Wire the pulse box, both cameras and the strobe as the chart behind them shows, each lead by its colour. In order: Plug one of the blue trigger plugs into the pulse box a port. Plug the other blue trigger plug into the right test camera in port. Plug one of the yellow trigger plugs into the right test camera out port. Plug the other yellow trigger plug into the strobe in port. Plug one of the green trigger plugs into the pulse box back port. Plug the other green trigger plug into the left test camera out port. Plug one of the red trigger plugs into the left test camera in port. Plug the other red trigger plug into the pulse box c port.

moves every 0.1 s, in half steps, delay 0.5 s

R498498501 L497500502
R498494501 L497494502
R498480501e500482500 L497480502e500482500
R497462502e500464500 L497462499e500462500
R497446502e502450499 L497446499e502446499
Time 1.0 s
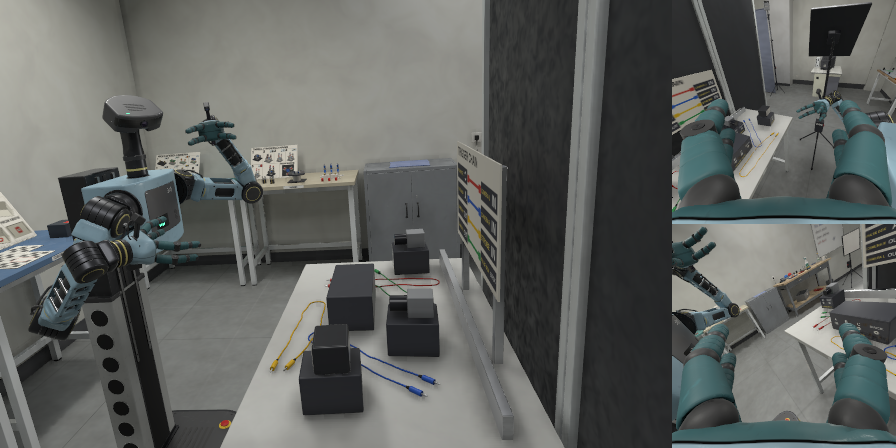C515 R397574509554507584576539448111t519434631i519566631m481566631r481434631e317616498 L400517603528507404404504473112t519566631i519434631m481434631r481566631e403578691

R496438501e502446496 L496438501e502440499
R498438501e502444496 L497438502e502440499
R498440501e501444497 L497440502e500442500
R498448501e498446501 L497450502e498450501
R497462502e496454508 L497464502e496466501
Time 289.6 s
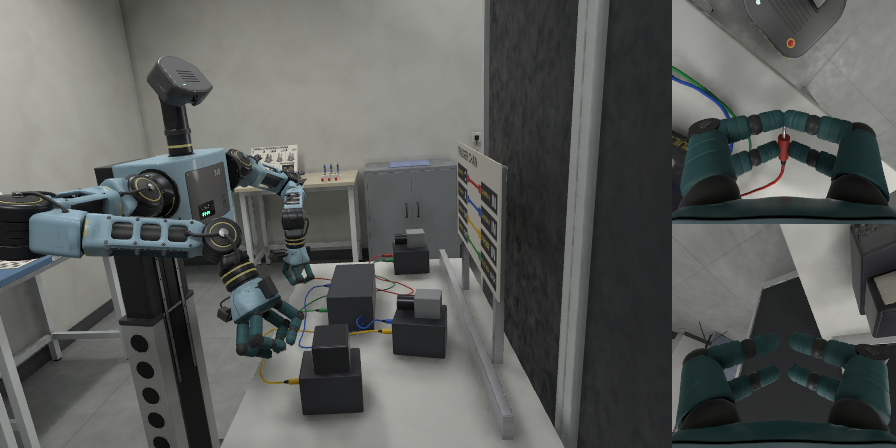C515 R472600412544582464550510586008t519488609i519512609m481512609r481488609e375538415 L459639574497600498440500580000t519506607i519494607m481489608r481511608e448569651

L489502350497458499500
L487508348497470499500
L488514350497478499500e500520350
L487526367e495508371
L490534389
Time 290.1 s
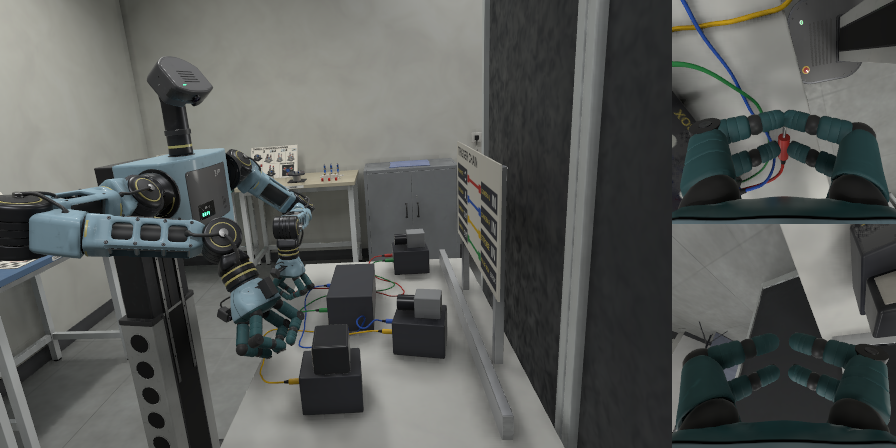C515 R472601412544582464550511586008t519488609i519512609m481512609r481488609e375538415 L457638546498600497407499536000t519506607i519494607m481489608r481511608e458588627

L492540418497500497500
L494540443497502497500
L495534466497504499500
L498526482
L500516494
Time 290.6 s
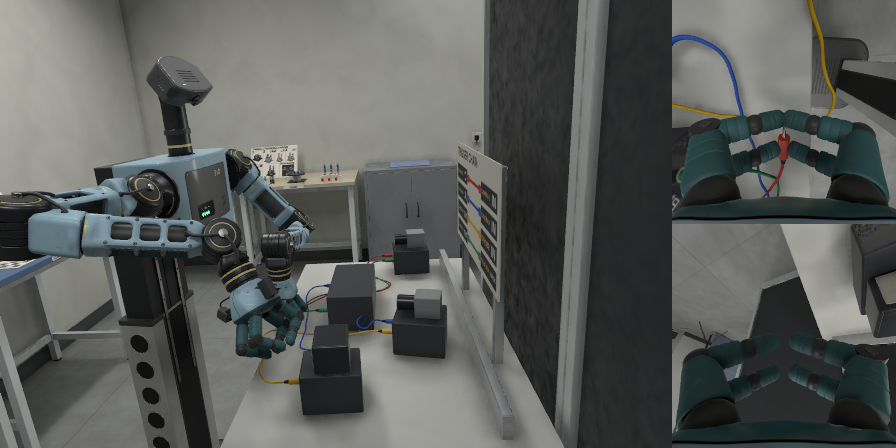C515 R472601412544582464550510586008t519488609i519512609m481512609r481488609e375538415 L455642515498600497402499518000t519506607i519494607m481489608r481511608e460596595

hold
Li500504498m500505498r500495498
Lt500497498i500505497m500506497r500495497
hold
hold
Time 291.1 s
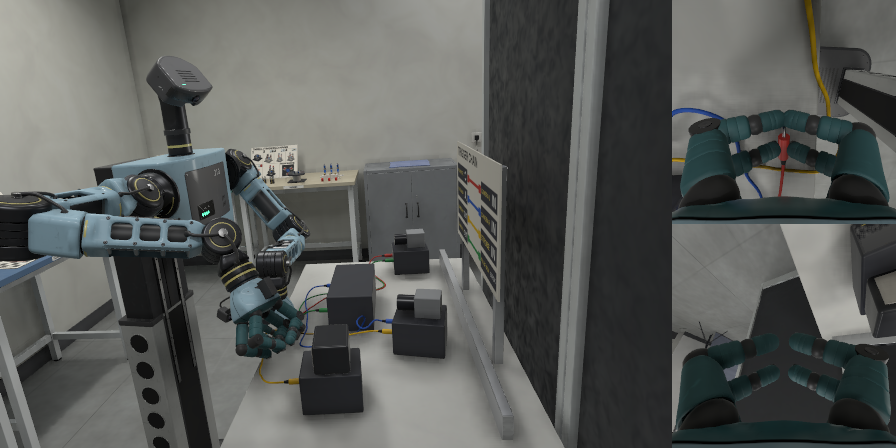C515 R472601412544582464550510586008t519488609i519512609m481512609r481488609e375538415 L454649504499600497402499519000t519506607i519494607m481490608r481510608e457596582

Lt500499499i500503498m500504498r500496498
Lt500504500i500497500m500499500r500501500
L499502504t500509502i500491502m500494502r500506502
L499498504t500509502i500490502m500493502r500507502
L499484503499502498500m500493502r500507502
L498466501499508498500t500503500m500496501r500503501
L494458500499530498500m500499501
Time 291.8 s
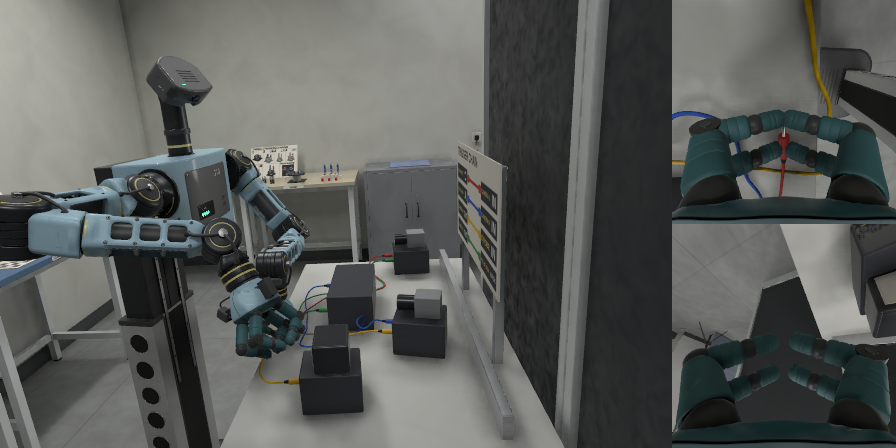C515 R472601412545582464550510586008t519488609i519512609m481512609r481488609e375538415 L454649504499600496402500519000t519506608i519494607m481491607r481509607e457596582

L491462503499556498500m500501500
L487472506501576497500m500501500
L489480510501586497500
L487486511503588497500e531470498
L490490514503588497500
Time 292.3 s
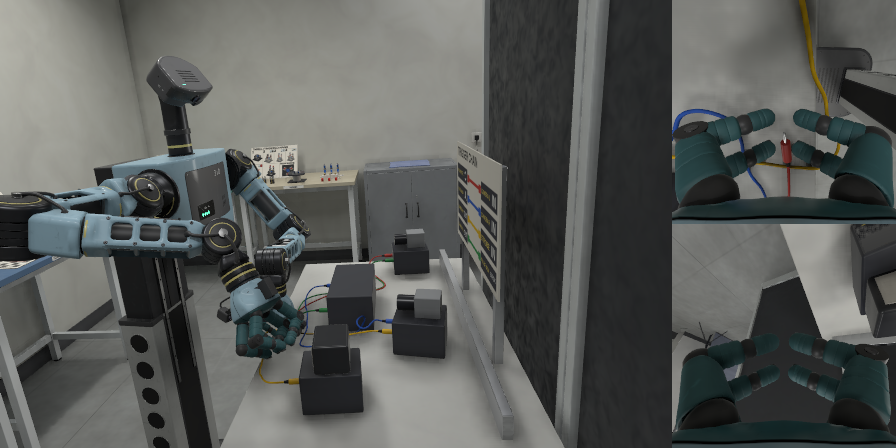C515 R472601412545582464550510586008t519488609i519512609m481512609r481488609e375538415 L454646504500600496402500522015t519516609i519484609m481484609r481516609e457596582

L491492516503588497500
L492492515502588499500
L493494517502588499500
L495494516502588499500
L498496518502588499500
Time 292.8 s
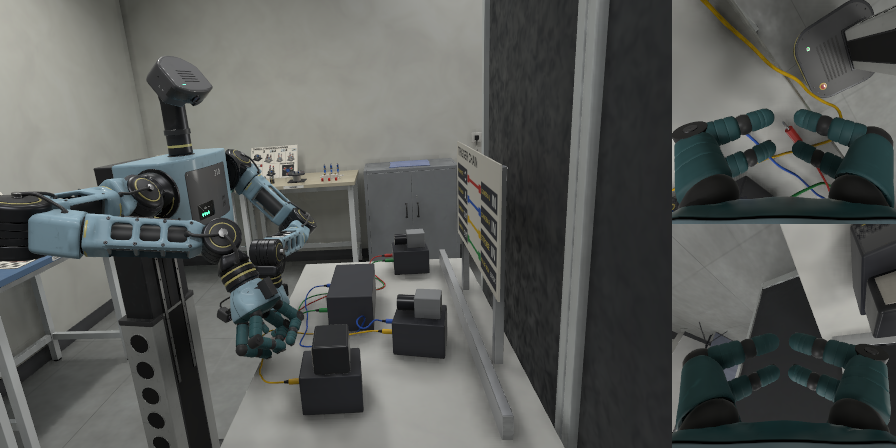C515 R472601412545582464550510586008t519488609i519512609m481512609r481488609e375538415 L451641505500600497430502571016t519516609i519484610m481484609r481516609e462591582

L498496518502588499500
L502498518504588499500
L504498518502590499500
L504498518502590499500
L506498517502588499500
